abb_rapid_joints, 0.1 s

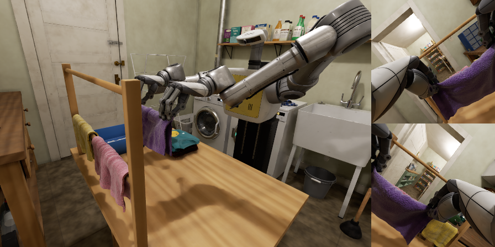R joints 71 47 -61 118 14 -82 80, 726 -86 1089, 58 4 -81, 81 5 58, 2, tips 17 40 134, 24 56 135, 6 59 136, -11 51 131. L joints 117 57 -124 119 15 -58 126, 730 107 1089, 58 -5 -81, -81 6 -58, 1, tips 17 -41 134, 25 -58 135, 7 -58 135, -12 -55 130. Torso joints 636. Base. Camera 1026 521 1252, -63 -69 -34, -75 66 4
T_ROB_R: MoveAbsJ [70.6,47.4,-60.8,117.7,14.1,-81.5,79.5], vmax, fine, tool0;
T_ROB_R: g_MoveTo 1.5;
T_ROB_R: Set_thumb [16.7,39.7,134.2];
T_ROB_R: Set_index [24.3,56.3,135.4];
T_ROB_R: Set_middle [5.8,58.5,135.7];
T_ROB_R: Set_ring [-11.1,51.2,130.6];
T_ROB_L: MoveAbsJ [117.1,57.1,-123.6,118.6,15.4,-57.7,125.7], vmax, fine, tool0;
T_ROB_L: g_MoveTo 1.0;
T_ROB_L: Set_thumb [17.0,-40.8,133.7];
T_ROB_L: Set_index [24.7,-57.7,135.2];
T_ROB_L: Set_middle [7.0,-58.3,135.1];
T_ROB_L: Set_ring [-11.6,-54.8,129.9];
Set_torso [636.5];
Set_base [0.0,0.0,0.0];

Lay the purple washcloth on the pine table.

T_ROB_R: MoveAbsJ [70.9,43.9,-62.2,115.4,13.4,-82.5,79.9], vmax, fine, tool0;
T_ROB_R: g_MoveTo 0.2;
T_ROB_R: Set_thumb [18.8,60.3,126.1];
T_ROB_R: Set_index [22.1,44.4,130.5];
T_ROB_R: Set_middle [6.2,52.7,132.4];
T_ROB_R: Set_ring [-11.1,50.8,130.6];
T_ROB_L: MoveAbsJ [115.1,59.2,-124.5,118.1,13.1,-55.5,125.3], vmax, fine, tool0;
T_ROB_L: g_MoveTo 0.4;
T_ROB_L: Set_thumb [19.0,-59.0,126.6];
T_ROB_L: Set_index [22.6,-46.4,130.4];
T_ROB_L: Set_middle [6.5,-51.7,132.2];
T_ROB_L: Set_ring [-11.6,-55.4,130.3];
Set_base [0.1,0.0,0.0];
